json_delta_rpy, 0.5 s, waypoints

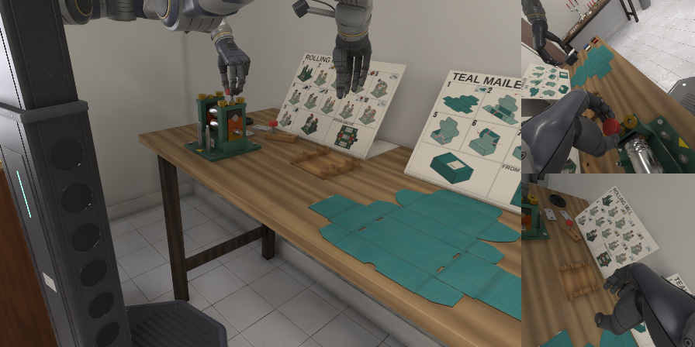R 375 -373 247, 0 0 -100, 94 35 0, 44, tips 15 17 124, 22 76 126, 4 76 126, -13 76 121, -27 78 109. L 408 -15 199, 0 0 -100, 32 95 0, 24, tips 16 -27 124, 24 -66 125, 6 -67 125, -10 -43 55, -22 -42 50. Base. Camera -405 -717 411, 74 54 -41, 59 -81 0

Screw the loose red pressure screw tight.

{"right": {"position": {"x": -0.1, "y": -0.5, "z": -0.5}, "rotation": {"roll": 0.1, "pitch": 0.1, "yaw": 0.0}, "thumb": {"thumb_x": 0.2, "thumb_y": -0.2, "thumb_z": 0.0}, "index": {"index_x": 0.0, "index_y": 0.6, "index_z": 0.0}, "middle": {"middle_x": 0.0, "middle_y": 0.1, "middle_z": 0.0}, "little": {"little_x": -0.1, "little_y": 0.1, "little_z": 0.0}}, "left": {"position": {"x": 0.6, "y": -1.0, "z": 0.3}, "rotation": {"roll": 0.3, "pitch": 0.1, "yaw": -59.0}, "grip": 0.10, "thumb": {"thumb_x": -0.1, "thumb_y": -13.7, "thumb_z": -3.7}, "index": {"index_x": -1.1, "index_y": 6.7, "index_z": -1.6}, "middle": {"middle_x": -0.8, "middle_y": 4.5, "middle_z": -1.7}, "ring": {"ring_x": 0.2, "ring_y": 0.1, "ring_z": 0.2}, "little": {"little_x": 0.6, "little_y": 0.5, "little_z": 0.4}}, "base": {"forward": 0.0, "left": -0.1, "turn_left": 0.0}}
